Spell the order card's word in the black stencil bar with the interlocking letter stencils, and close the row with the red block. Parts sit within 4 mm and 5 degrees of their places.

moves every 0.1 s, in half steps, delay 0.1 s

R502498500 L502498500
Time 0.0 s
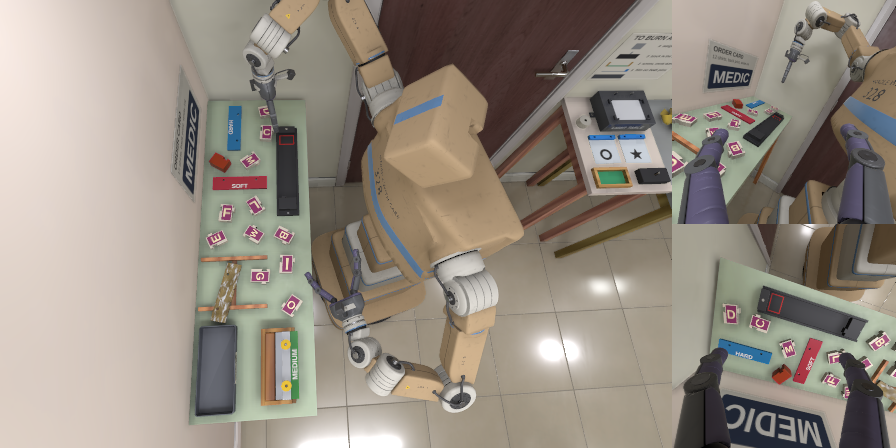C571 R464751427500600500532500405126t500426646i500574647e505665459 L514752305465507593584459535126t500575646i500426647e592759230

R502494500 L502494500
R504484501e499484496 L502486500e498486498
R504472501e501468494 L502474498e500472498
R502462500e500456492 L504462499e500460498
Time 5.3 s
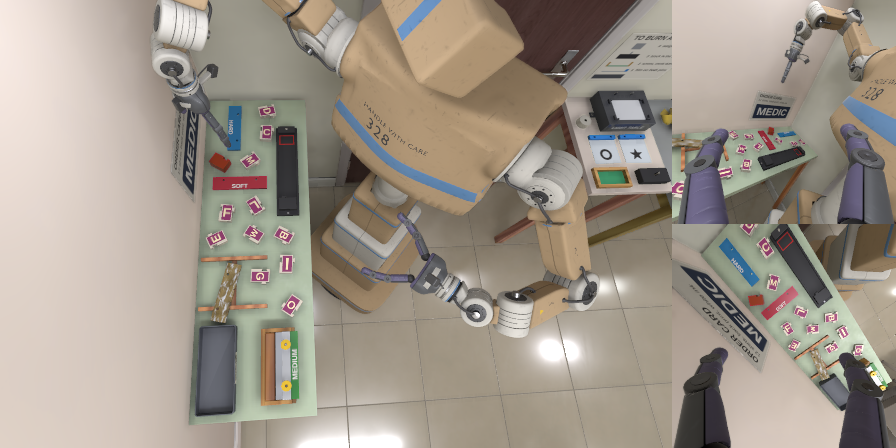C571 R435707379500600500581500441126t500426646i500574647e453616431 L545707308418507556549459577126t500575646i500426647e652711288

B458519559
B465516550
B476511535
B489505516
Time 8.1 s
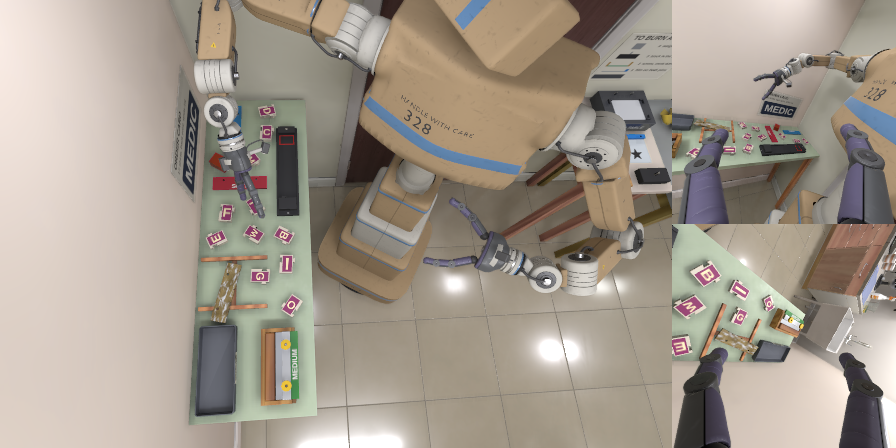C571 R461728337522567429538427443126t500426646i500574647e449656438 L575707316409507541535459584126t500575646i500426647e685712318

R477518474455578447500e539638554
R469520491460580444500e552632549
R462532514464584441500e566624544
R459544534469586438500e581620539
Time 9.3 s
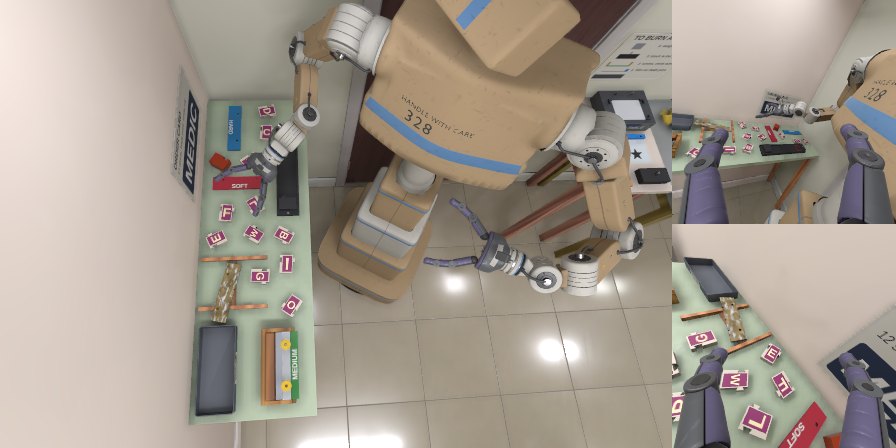C571 R445765361434553447427474564126t500426646i500574647e493720455 L575707316409507541535459584126t500575646i500426647e685712318

R547556537489548458500e557532474
R543542526493536468500e544524477
R535530518495526476500e531516482
R520514511497514487500e515508489
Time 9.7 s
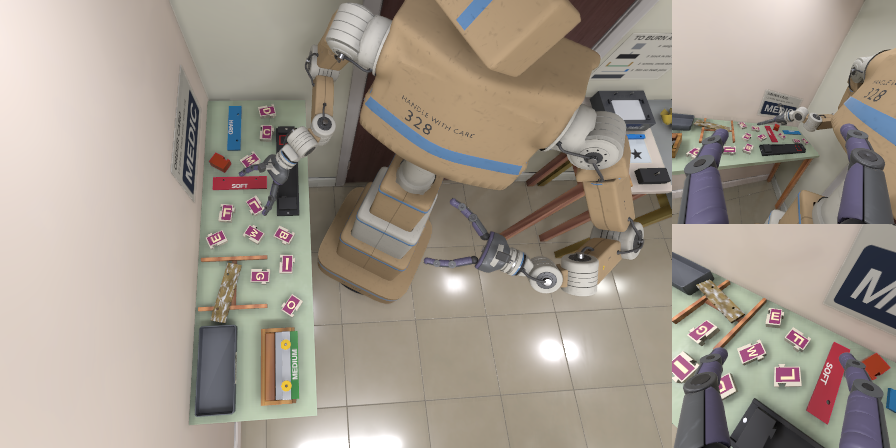C571 R455777368437569464448498585126t500426646i500574647e505727450 L575707316409507541535459584126t500575646i500426647e685712318

R507504506499506496500
hold
hold
hold
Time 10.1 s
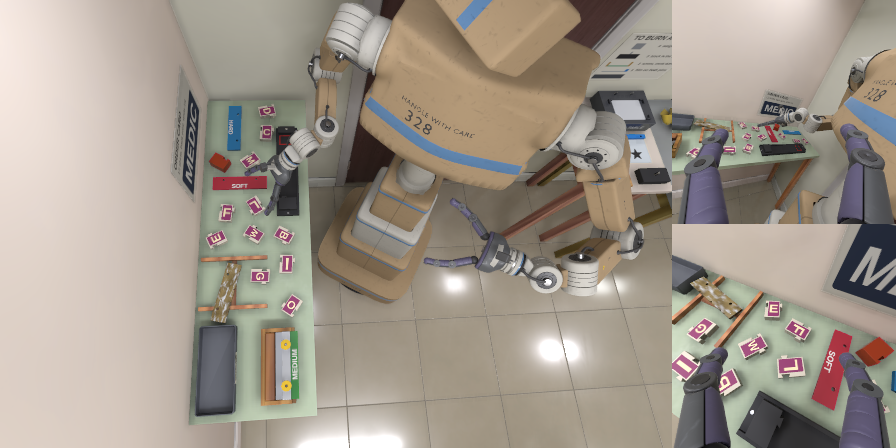C571 R456778369438570466452500588126t500426646i500574647e507728449 L575707316409507541535459584126t500575646i500426647e685712318

hold
hold
R501496504
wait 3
B501501499
B506503495
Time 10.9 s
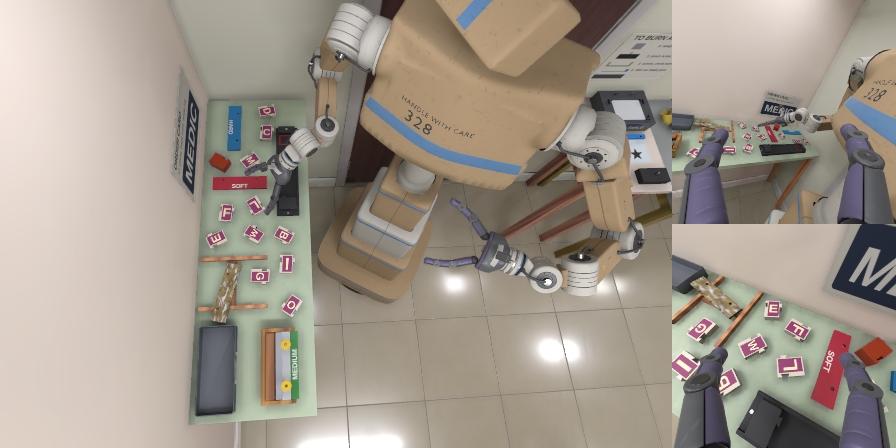C571 R456778369438570466452500588126t500426646i500574647e507728449 L575707316409507541535459584126t500575646i500426647e685712318

B512506489
B518509484
B524511479
B530514474
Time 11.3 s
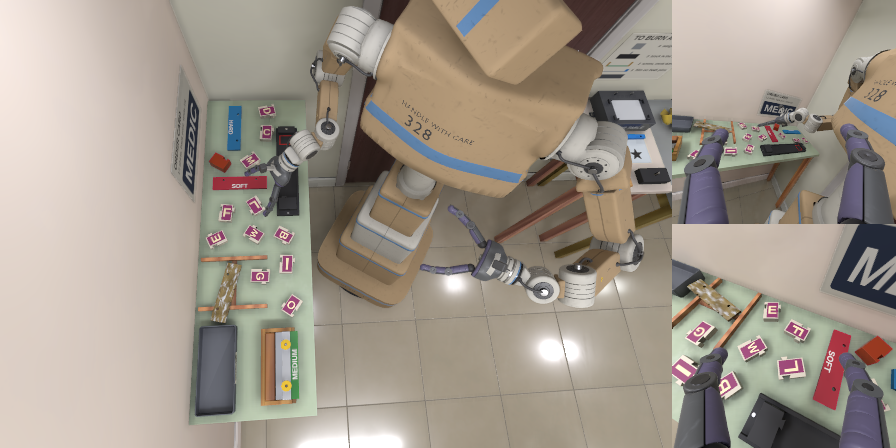C571 R456778368437570468455500589126t500426646i500574647e509728446 L572707310411507544538459583126t500575646i500426647e683712309

B535516469
B541518465
B545520461
B547522458
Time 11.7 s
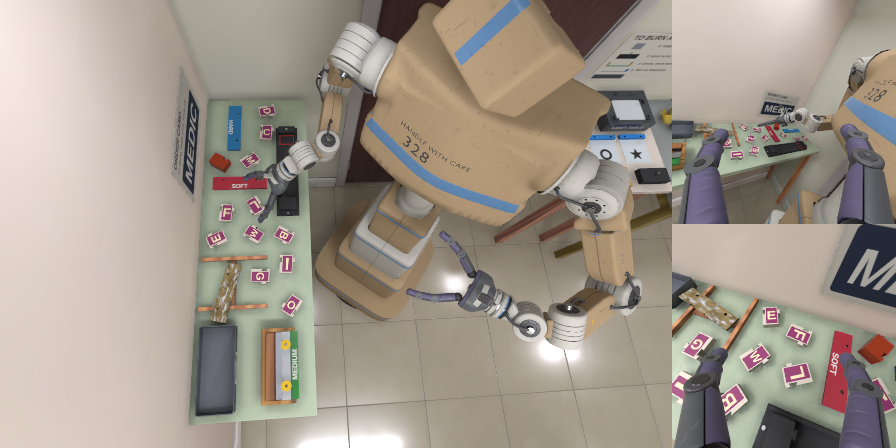C571 R453778363434570474464500593126t500426646i500574647e513728437 L564707294415507553546459579126t500575646i500426647e675712285

B549522457
B552523456
B552523455
B552523455
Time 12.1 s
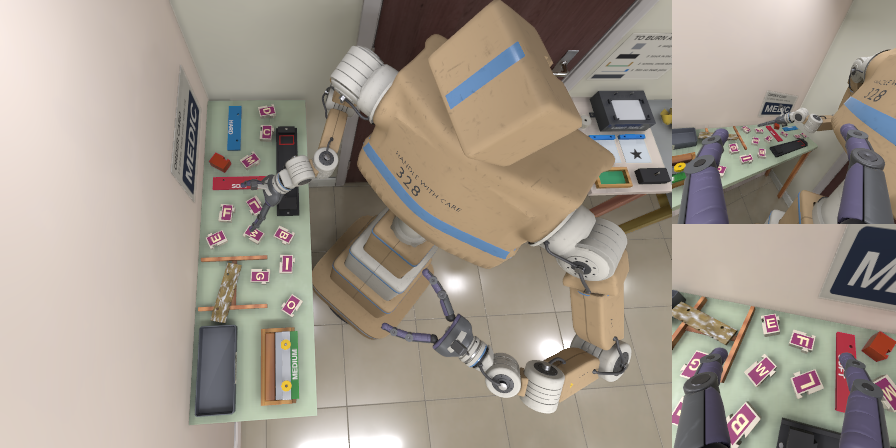C571 R449778356431570483476500597126t500426646i500574647e519728422 L550707274423507563556459572126t500575646i500426647e659712251

B549522457
B549522457
B545520461
B542519464
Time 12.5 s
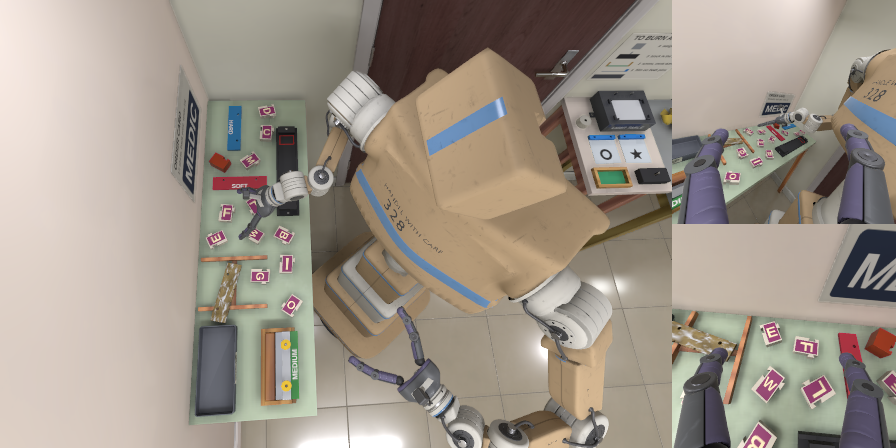C571 R445778350429570492489500599126t500426646i500574647e522728407 L534707255432507573564459564126t500575646i500426647e639712218

B538518466
B533515471
B527513476
B522511481
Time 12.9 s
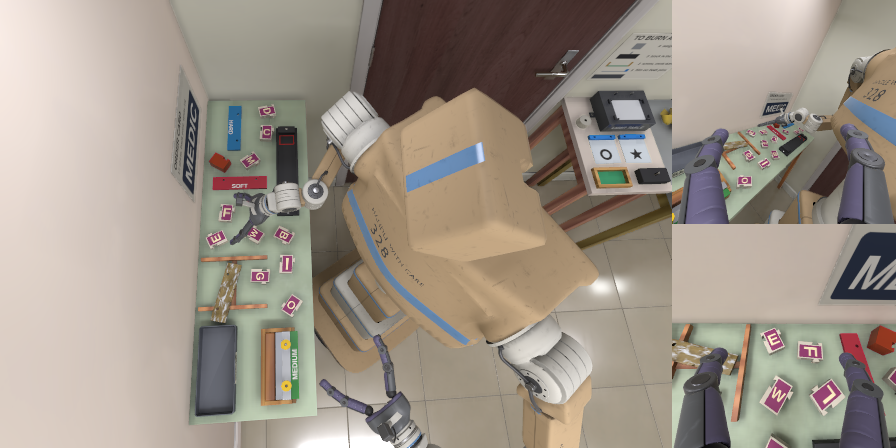C571 R441778346429570499499500600126t500426646i500574647e524728395 L521707243439507579570459558126t500575646i500426647e620712195

B516507486
B510504492
hold
hold
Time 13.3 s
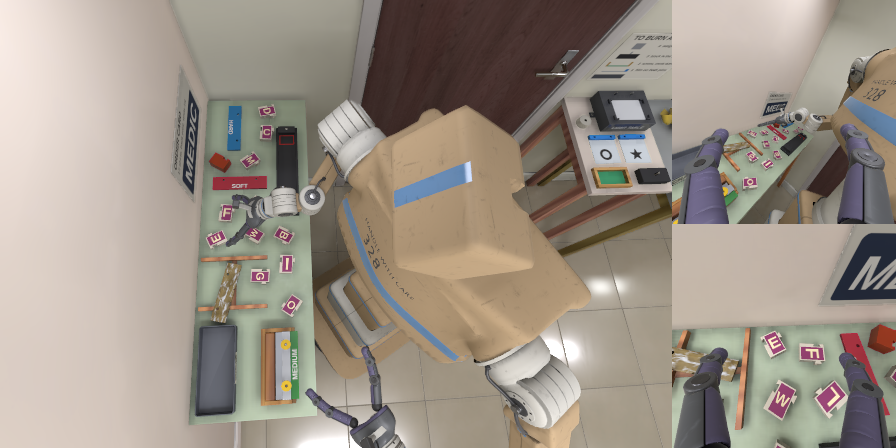C571 R439778345429570502502500600126t500426646i500574647e524727389 L515707239442507581572459555126t500575646i500426647e611712186

hold
hold
hold
R501502515500506500500t500508500i500492500
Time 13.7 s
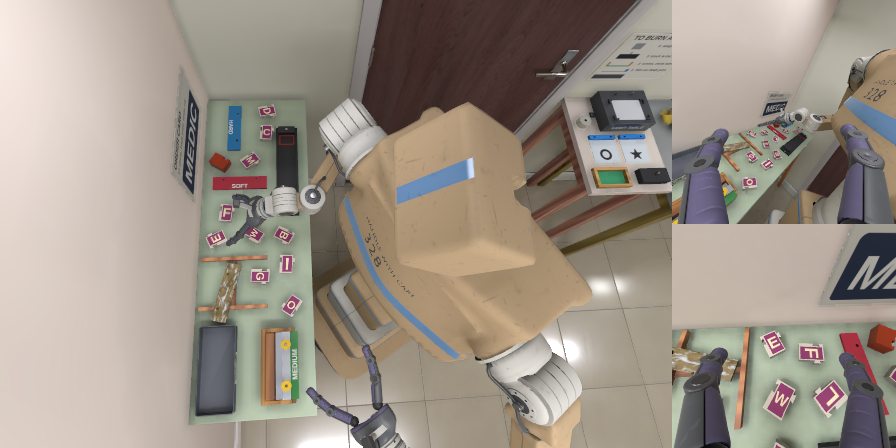C571 R439778345429570502502500600126t500426646i500574647e523728389 L515707240442507581572459555126t500575646i500426647e611712186

R505506532500512500500t500512500i500488500
R507512551500518500500t500511500i500489500
R508518565500524500500t500508499i500490499
R508522580500530500500t500506500i500489500
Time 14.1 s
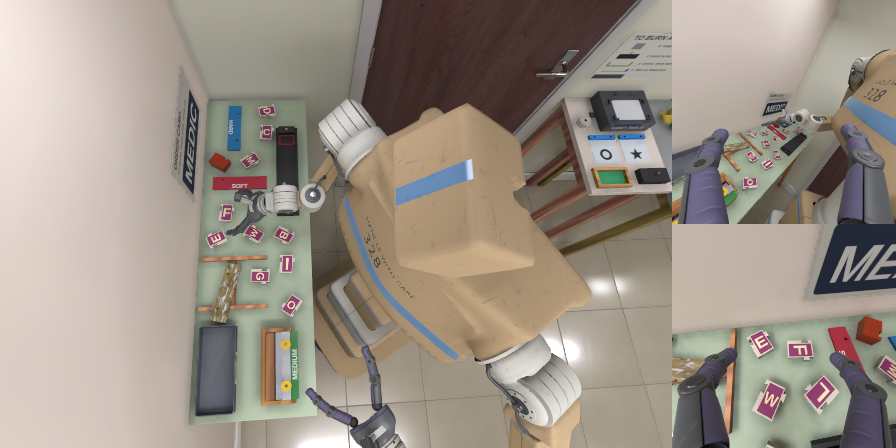C571 R440780353430571509512500599106t500438646i500561647e525727390 L515707240442507581572459555126t500575646i500426647e611712186

R508524592500534500500t500505500i500489500
R507526594500536500500t500506500i500488500e506492512
R508526598500538500500t500507500i500489500
R507526596500536500500t500508500i500496500
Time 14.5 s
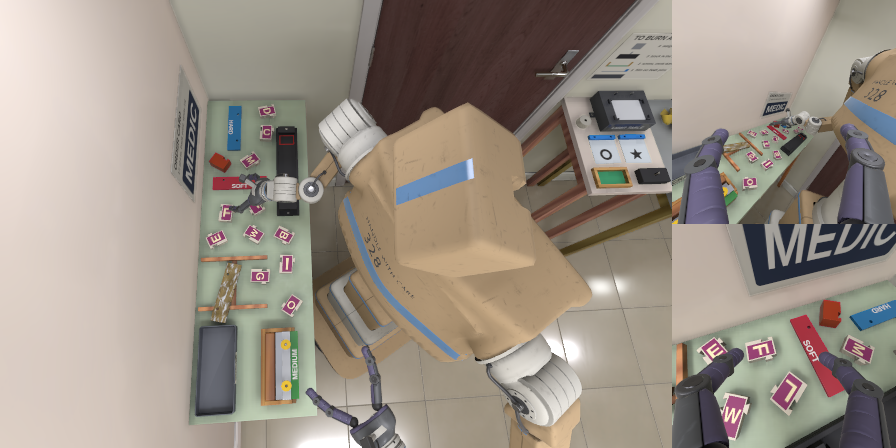C571 R441786373434571526537500593085t500446646i500547647e528725392 L515707240442507581572459555126t500575646i500426647e611712186

R509526596500536500500t500508500i500495500
R509526596502536500500t500508500
R509524594502536498500t500497500i500498500e494502499
R508522582500532498500t500506500i500485498e492502500
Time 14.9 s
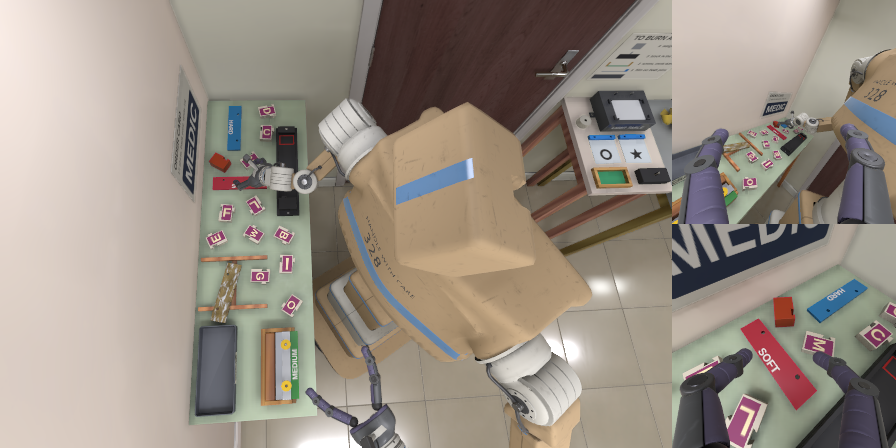C571 R443793394444570543561500579069t500456646i500542647e529725392 L515707240442507581572459555126t500575646i500426647e611712186

R505518569500526500500t500502500i500499500e492504498
R504514554500520500500t500504500
R506508538500514500500t500502500
R505504524500510500500
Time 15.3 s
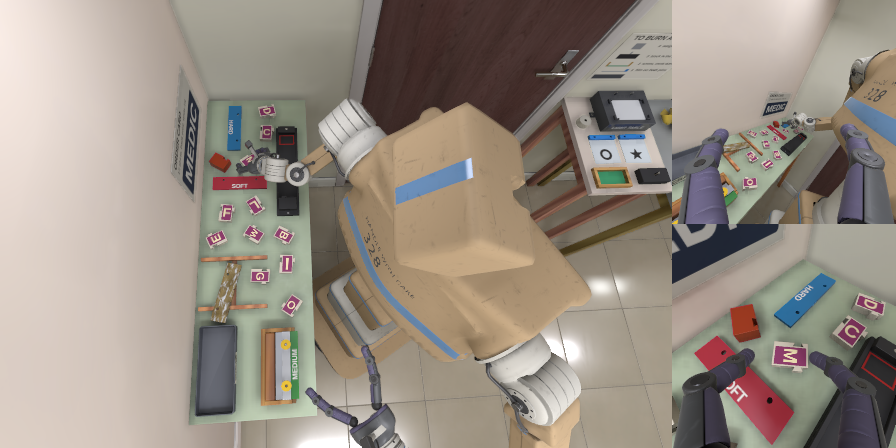C571 R444797408453571553574500567064t500458646i500539647e527725392 L515707240442507581572459555126t500575646i500426647e611712186

R503500513500506500500
R501500506
R502498502
hold
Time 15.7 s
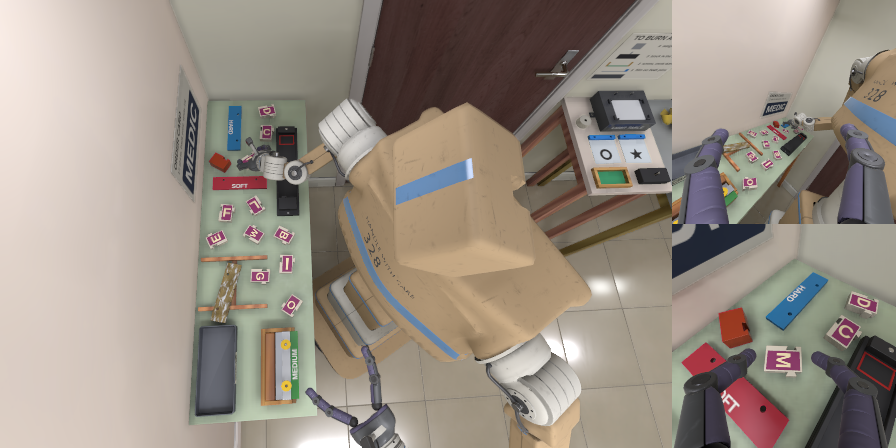C571 R444797411455571554577500564064t500459646i500540647e527726391 L515707240442507581572459555126t500575646i500426647e611712186

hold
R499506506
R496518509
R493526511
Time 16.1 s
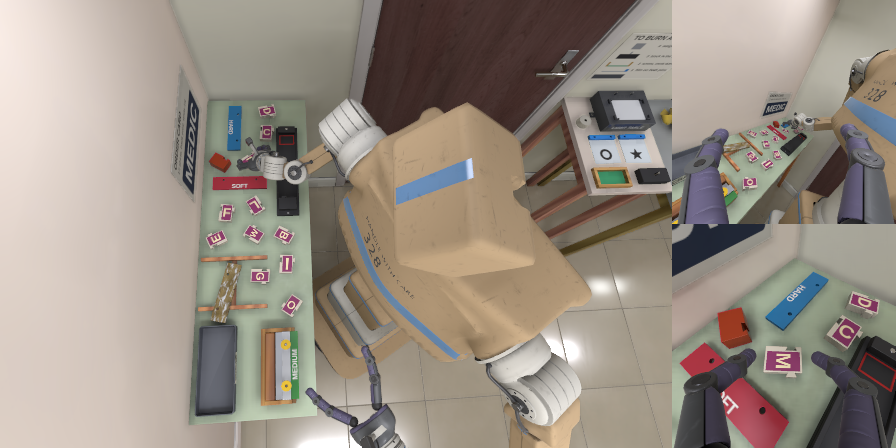C571 R444799411455571554577500564064t500459646i500540647e526726391 L515707240442507581572459555126t500575646i500426647e611712186

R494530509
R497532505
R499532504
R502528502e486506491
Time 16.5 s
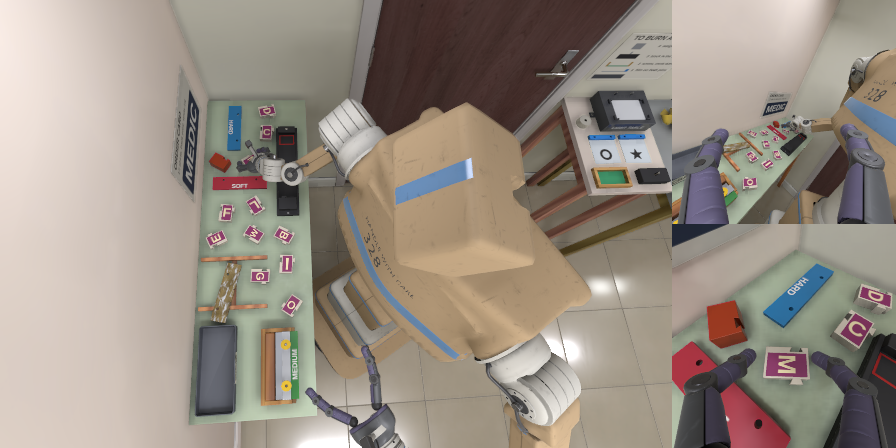C571 R442806413455571554577500564064t500459646i500540647e524728388 L515707240442507581572459555126t500575646i500426647e611712186

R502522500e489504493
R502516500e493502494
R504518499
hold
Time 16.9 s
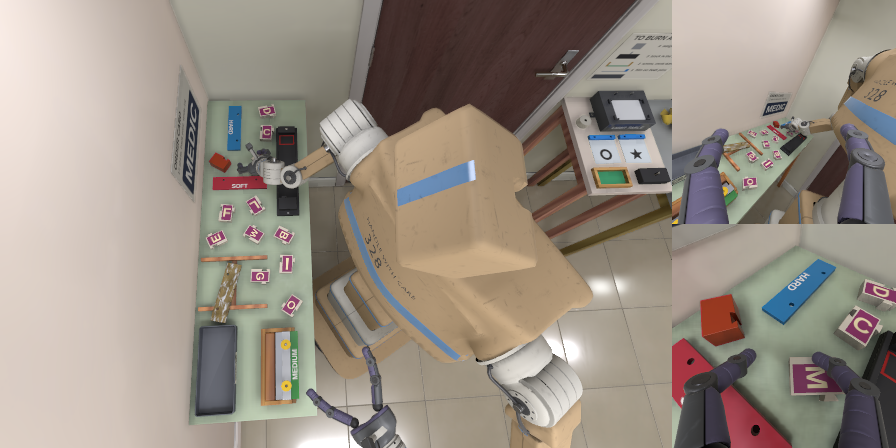C571 R442809413455570555577499564065t500459646i500541646e521729387 L516707239442507581572459555126t500575646i500426647e611712186

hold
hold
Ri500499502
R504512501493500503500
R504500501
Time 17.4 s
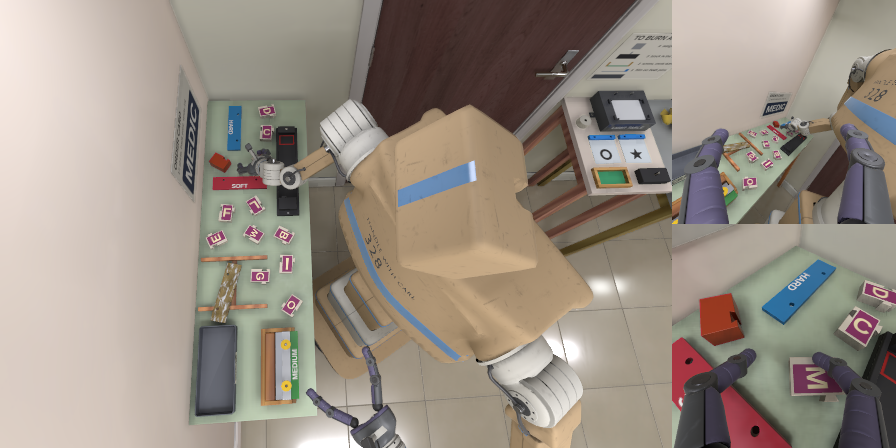C571 R442809413455570556577497564065t500459646i500541645e520729386 L515707239442507581572459555126t500575646i500426647e611712186

R506484501i500499503
R503472503
R502466502i500499500
R502478500i500500499
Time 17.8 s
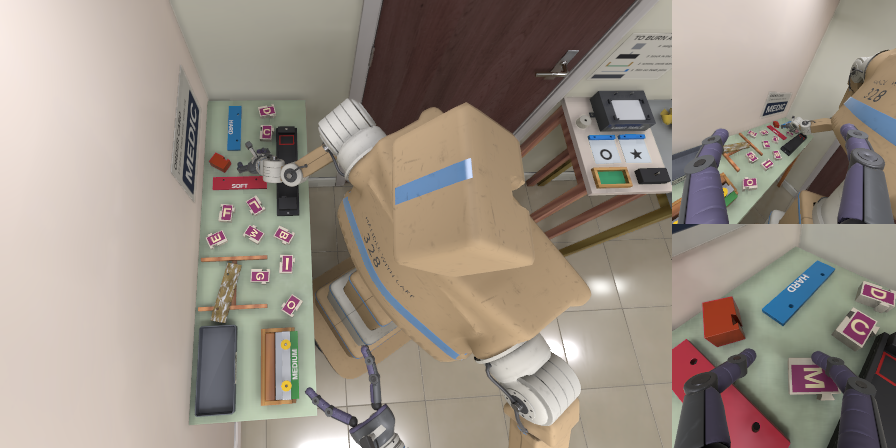C571 R442806413455571554576499564064t500459646i500540648e523728388 L515707240442507581572459555126t500575646i500426647e611712186

hold
R502496500i500501499
hold
hold
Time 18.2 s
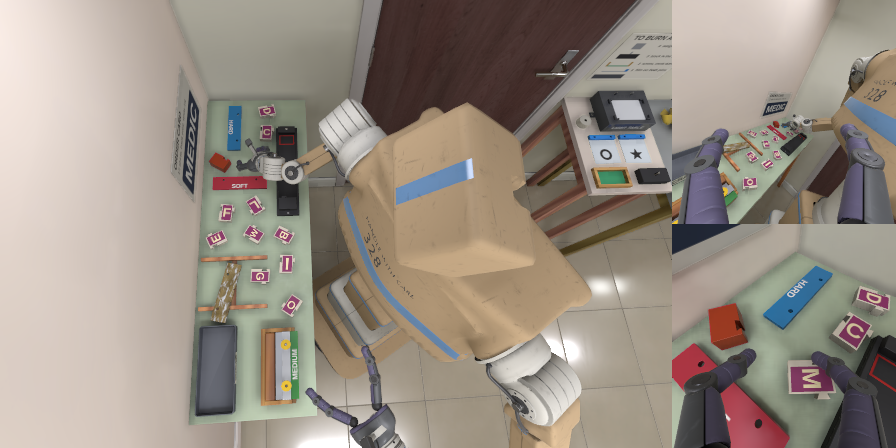C571 R443804413454571554576500564064t500459646i500540647e524727389 L515707240442507581572459555126t500575646i500426647e611712186

R512490503
R522482501500498500500
R538476503500496500500e535480525
R547476502500494500500e543474526
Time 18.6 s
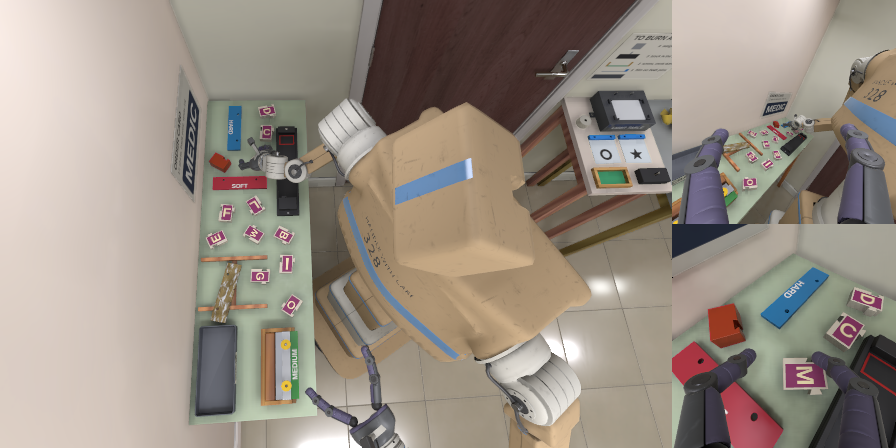C571 R446801413454571554576500565064t500459646i500540647e527726390 L515707240442507581572459555126t500575646i500426647e611712186

R544480504e538476521
R532484503500498500500
R520490501500498500500
R512494501
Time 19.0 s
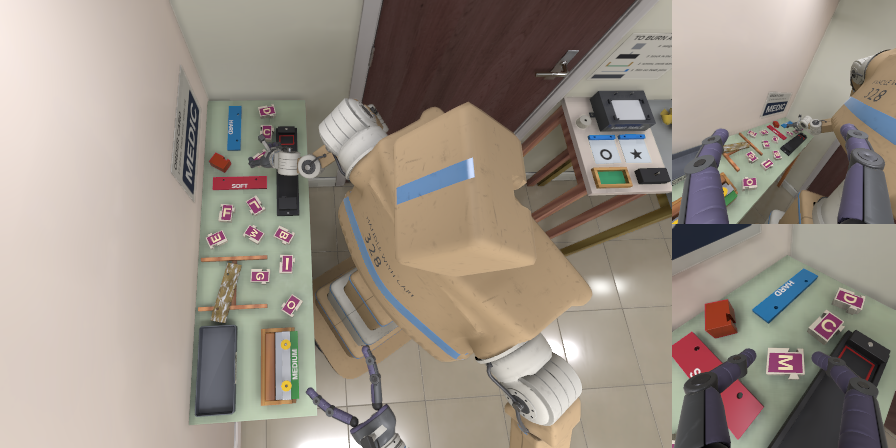C571 R454797414453571552574500567064t500459646i500540647e535722395 L515707240442507581572459555126t500575646i500426647e611712186

hold
hold
hold
R499508504
R496518507
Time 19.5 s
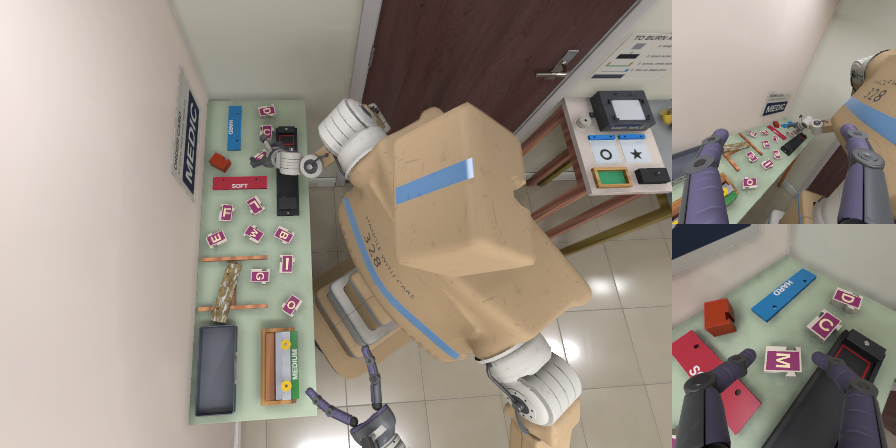C571 R455797414452571552574500568064t500459646i500540647e536721395 L515707240442507581572459555126t500575646i500426647e611712186

R494526509500498502500
R492530508
R494534507
R499534506
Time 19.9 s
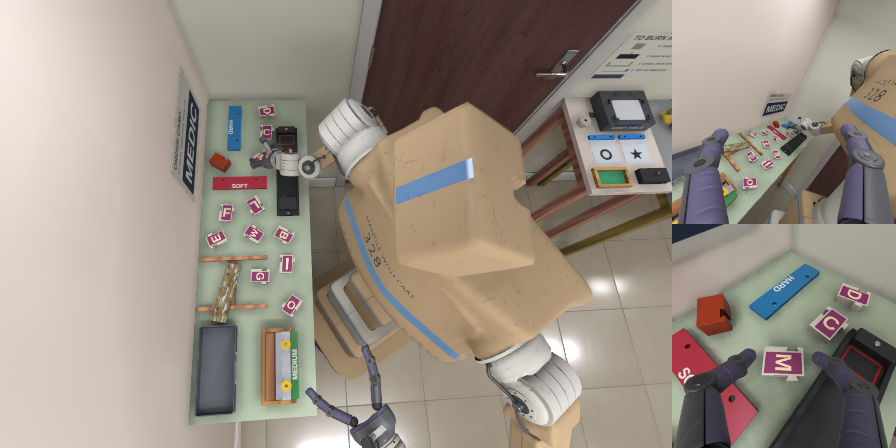C571 R453803415451570552573501568064t500459646i500540647e534723393 L515707240442507581572459555126t500575646i500426647e611712186

R502530502
R502524500
R502516500
R502508500
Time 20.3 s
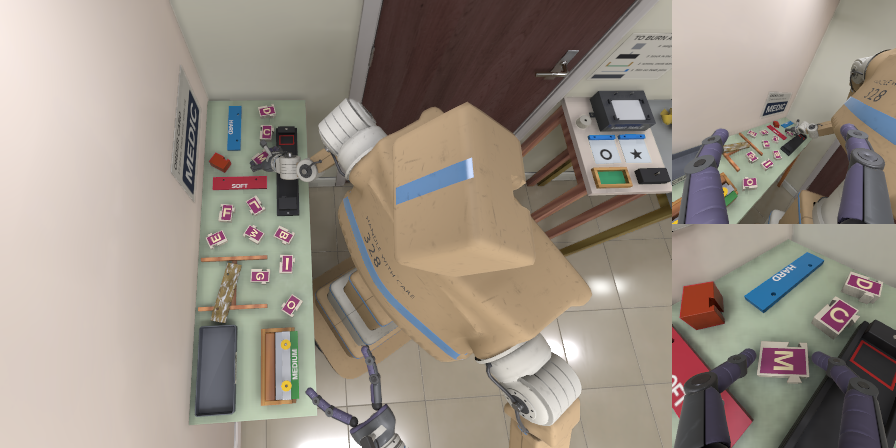C571 R453809416451570552573501568064t500459646i500540647e531726390 L515707240442507581572459555126t500575646i500426647e611712186

R502502500
R502500500
hold
hold
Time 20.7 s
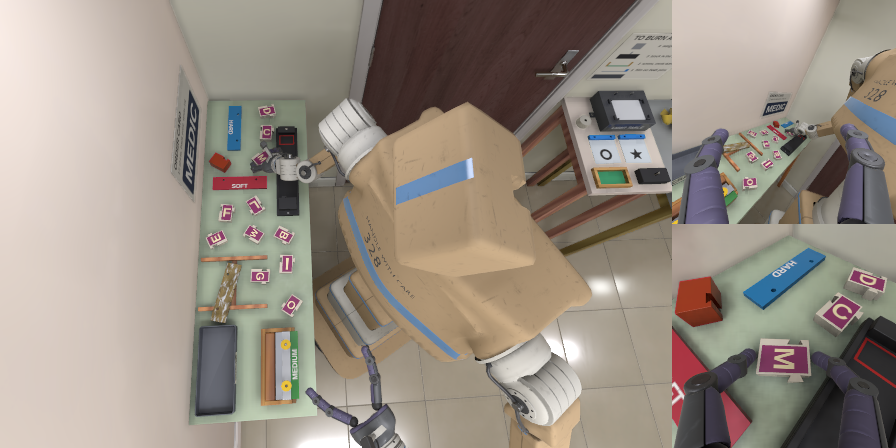C571 R453811416451571552573501568064t500459646i500540647e530726389 L515707240442507581572459555126t500575646i500426647e611712186

Rt500505500i500495500
hold
Rt500505500i500495500
Rt500501500i500499500
Rt500506499i500491499
Rt500511498i500483497
Rt500514497i500479496
hold
Rt500515497i500479495
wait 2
R502482500e503492513
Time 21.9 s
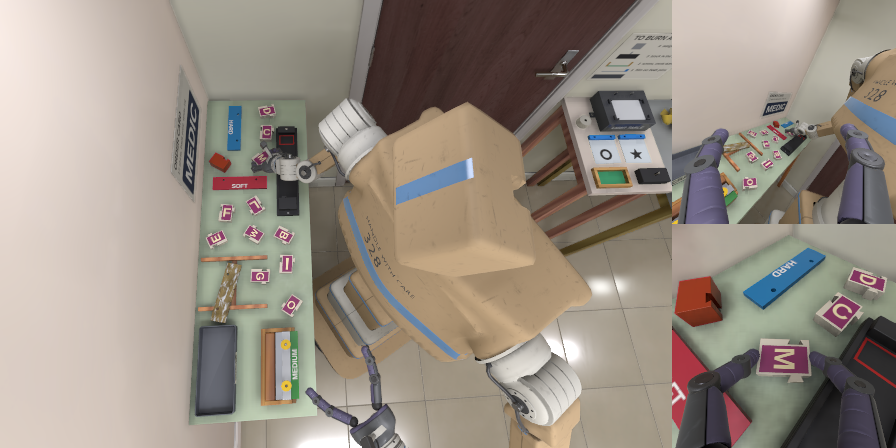C571 R453811416451571552573501568055t500464646i500536646e530726389 L515707240442507581572459555126t500575646i500426647e611712186

R502464500
R497452493500492500500
R495448487500484500500
R492454480500474500500
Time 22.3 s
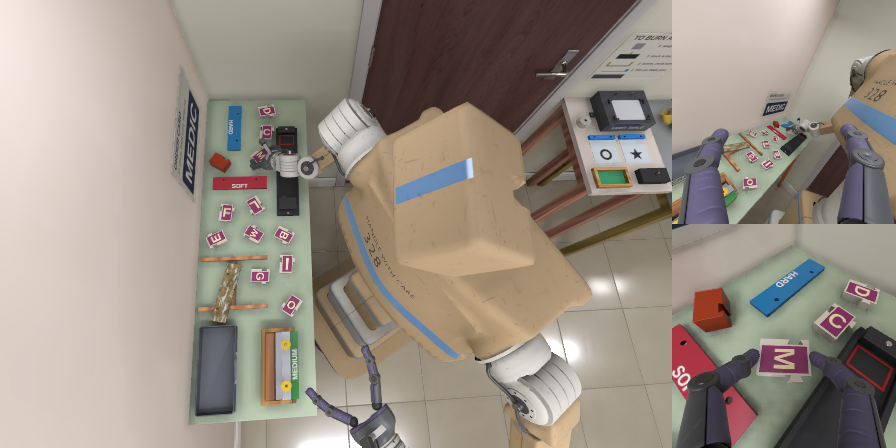C571 R452804415450571550571500571055t500464646i500536646e533723393 L515707240442507581572459555126t500575646i500426647e611712186

R490466473500466500500e511466540
R488474471500462500500e505466540
R490482471500462500500e504466538
R494486474500464502500e500468535
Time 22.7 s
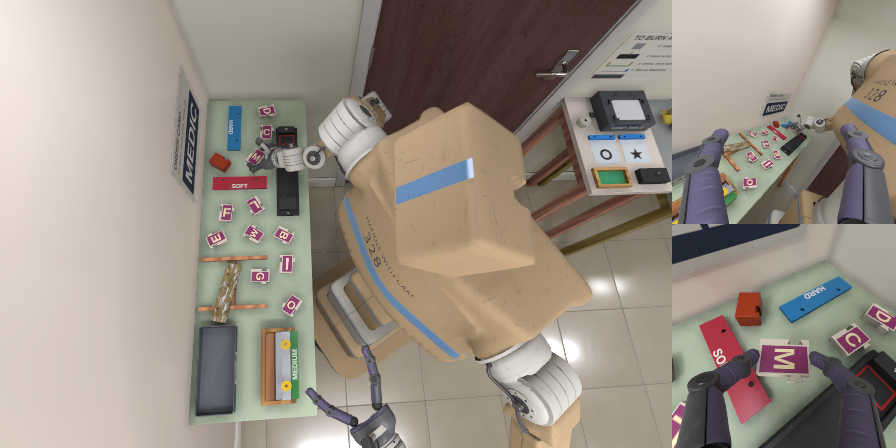C571 R449797408439571536551500586055t500464646i500536646e536716401 L515707240442507581572459555126t500575646i500426647e611712186

R496486474500464502500
R496488474500462500500
R497490477498462500500
R499490477498462500500
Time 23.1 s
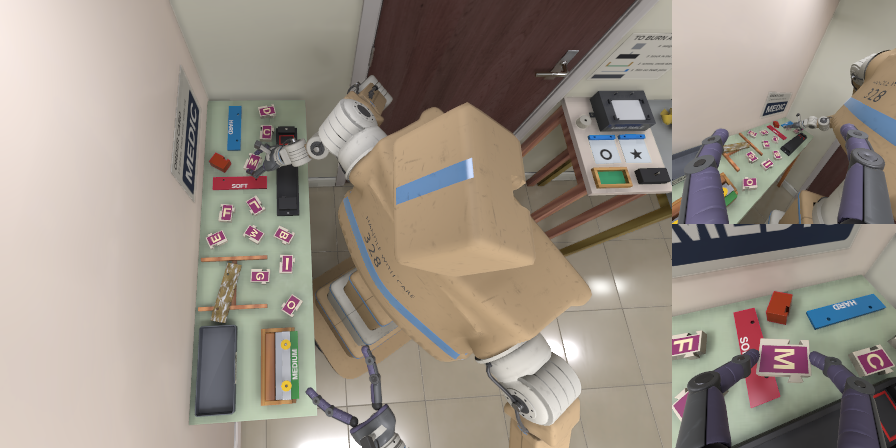C571 R448795402432571518525500597055t500464646i500536646e535710408 L515707240442507581572459555126t500575646i500426647e611712186

R501492480500462500500
R503492480500462500500
R504492481500464500500
R506494483500462500500e472468524
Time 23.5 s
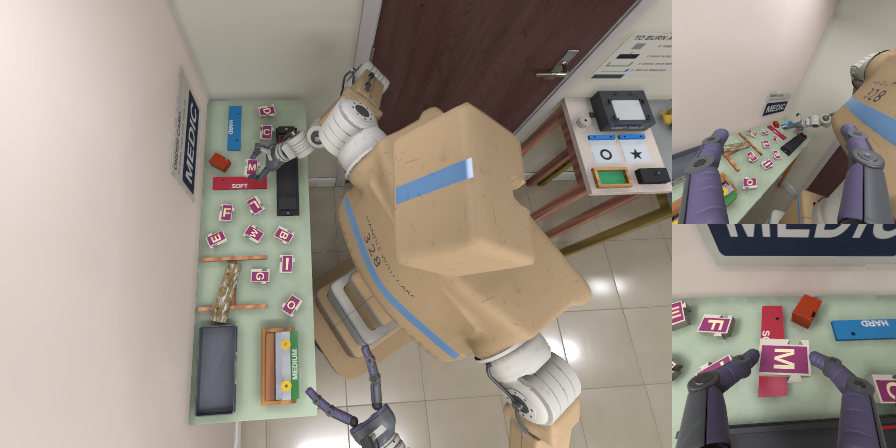C571 R448793397429571499498500600055t500464646i500536646e532703414 L515707240442507581572459555126t500575646i500426647e611712186

R508496483500462500500e468470523
R510496484498464500500
R511496486498464500500
R511494486500462500500
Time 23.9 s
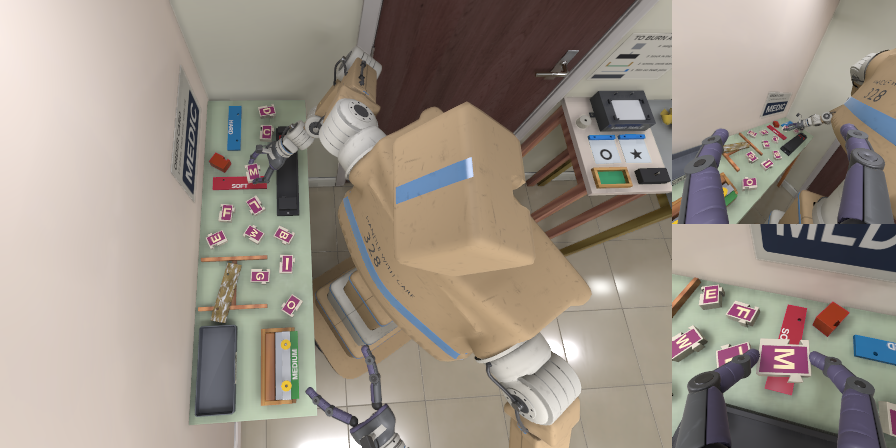C571 R450793393433571479471501596055t500464646i500536646e527697419 L515707240442507581572459555126t500575646i500426647e611712186

R513496489500462500500
R513498489500462500500
R517498489500464500500
R519498490500464500500
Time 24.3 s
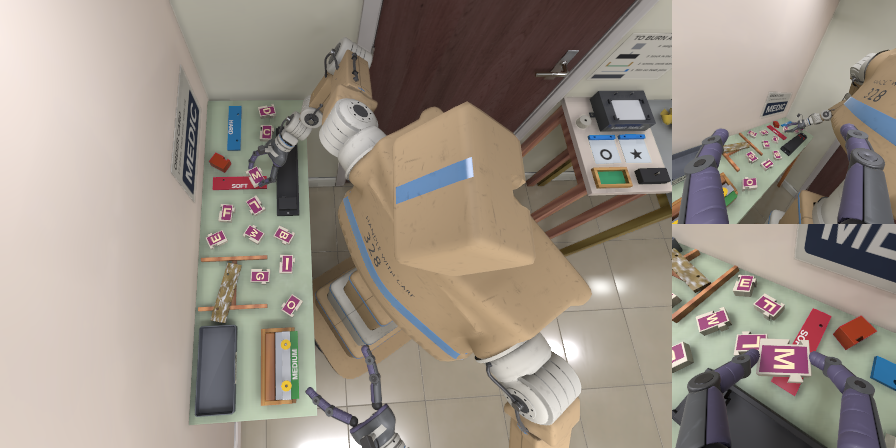C571 R452793390441571461445500583055t500464646i500536646e520693422 L515707240442507581572459556126t500575646i500426647e611712186

R518500492500462500500
R520500492500462500500
R522500493500464500500
R526502494500462500500
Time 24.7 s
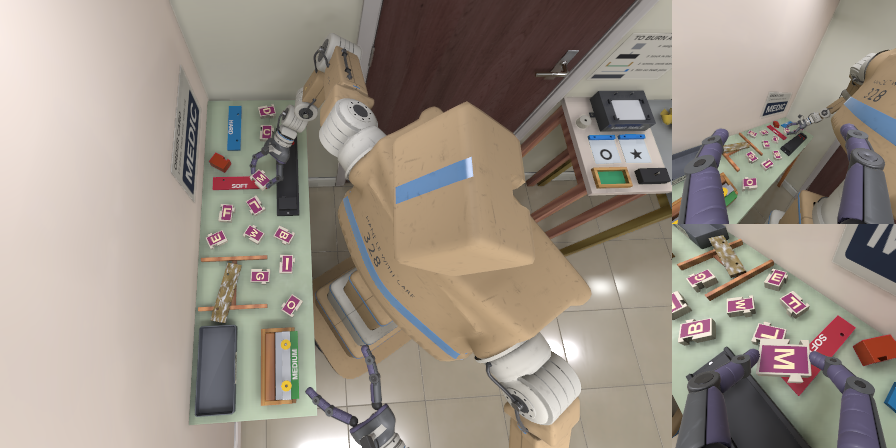C571 R457793388454571446424500565055t500464646i500536646e513690422 L515707240442507581572459556126t500575646i500426647e611712186

R526502494500462500500
R528502496500464500500
R528504496500464500500
R531504497500462500500
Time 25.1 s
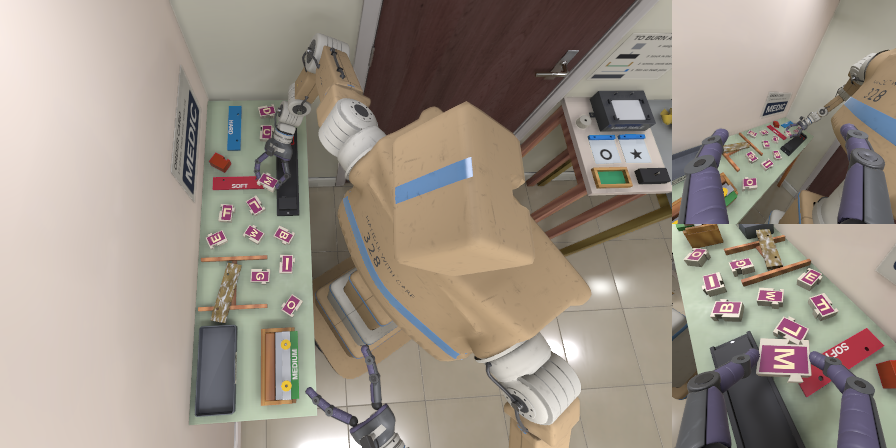C571 R463794386470571436409500542055t500464646i500536646e506690422 L515707240442507581572459556126t500575646i500426647e611712186

R533506499500462500500
R534508502500464500500
R534510502500464500500
R533512501500468500500
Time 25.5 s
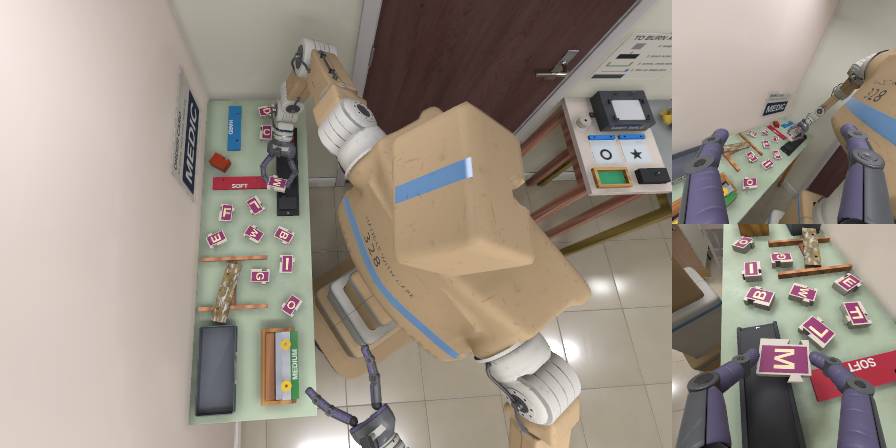C571 R470797386489570430401500515055t500464646i500536646e499691420 L515707240442507581572459556126t500575646i500426647e611712186

R529512500500472500500
R524514501502478498500
R518514502502484498500
R512512501500492500500
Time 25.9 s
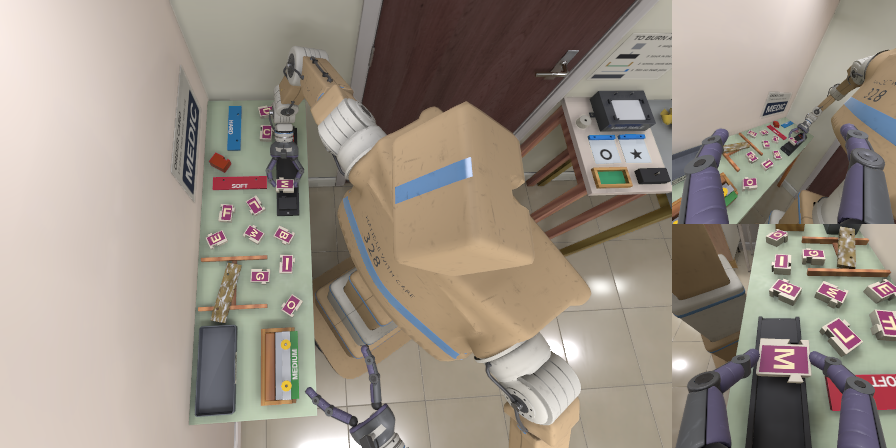C571 R476800387502571430400500497055t500464646i500536646e494694417 L515707240442507581572459556126t500575646i500426647e611712186

R506508499500496500500
R504502499
hold
hold
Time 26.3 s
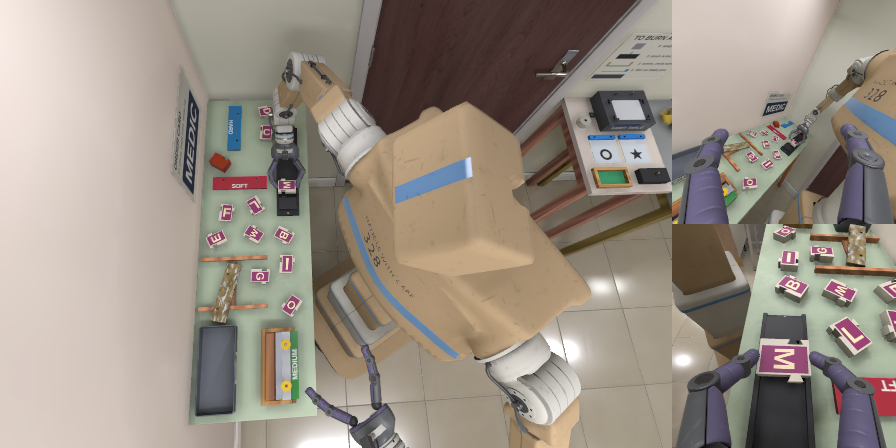C571 R477802387505571430400500494055t500464646i500536646e493697416 L515707240442507581572459556126t500575646i500426647e611712186

hold
hold
hold
R502496498
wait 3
R503500497
R504502493
R504502491
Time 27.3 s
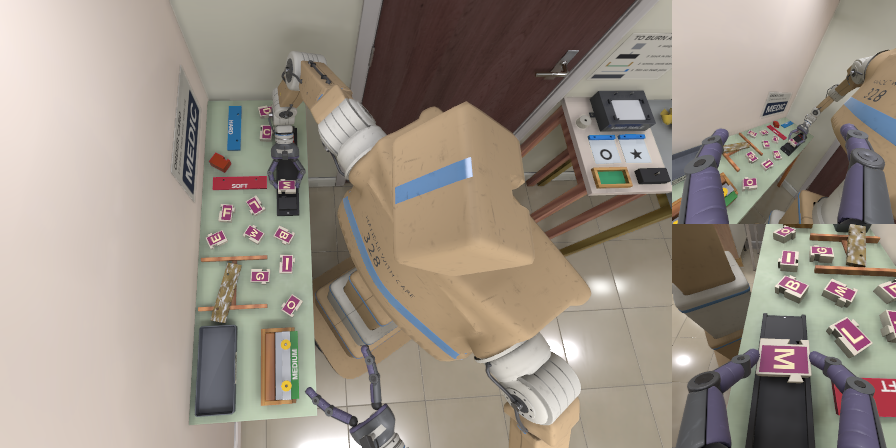C571 R477802386505571430400500494055t500464646i500536646e493697416 L515707240442507581572459556126t500575646i500426647e611712186

R504502491
R503504495
R503506497
R502508498
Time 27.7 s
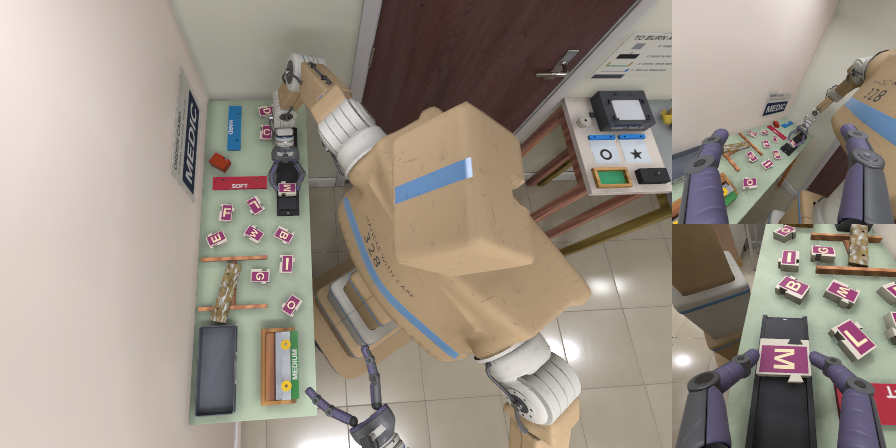C571 R477803385505571430400500494055t500464646i500536646e494698415 L515707240442507581572459555126t500575646i500426647e611712186

R502510498
R502510500
R502508500
R504508499
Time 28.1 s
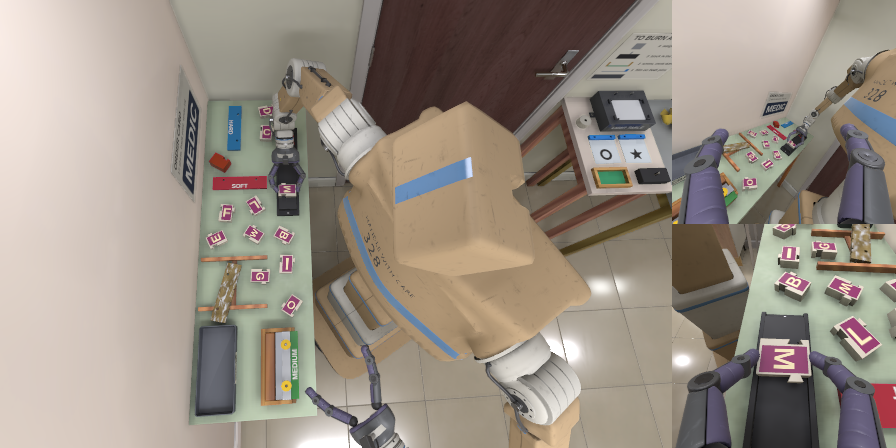C571 R477806385505571429400500494055t500464646i500536646e493701413 L515707240442507581572459556126t500575646i500426647e611712186

R502508498
R502508500
R502504500
hold
